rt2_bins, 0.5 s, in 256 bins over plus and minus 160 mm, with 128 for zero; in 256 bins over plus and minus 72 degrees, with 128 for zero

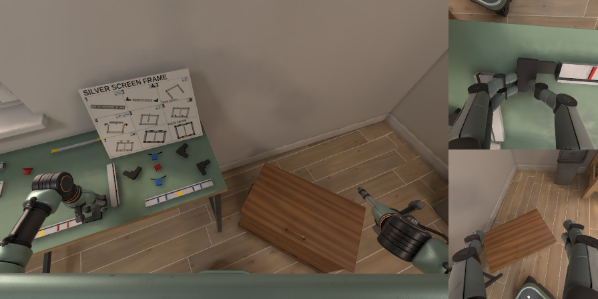R 336 -485 153, 50 -46 -73, -77 -63 -13, 126, tips 0 -75 146, 12 74 147, -12 74 147. L 384 477 17, 5 0 -100, -35 94 -2, 15, tips 0 15 145, 12 -17 146, -12 -16 147. Base. Head 0 56. Camera 122 0 801, 56 0 -83, 0 -100 0

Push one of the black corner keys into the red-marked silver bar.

0 128 128 128 128 128 128 0 128 128 128 128 128 128 128 128 128 126 137 127 128 127 129 255 128 128 128 128 128 128 128 128 128 128 128 128 128 128
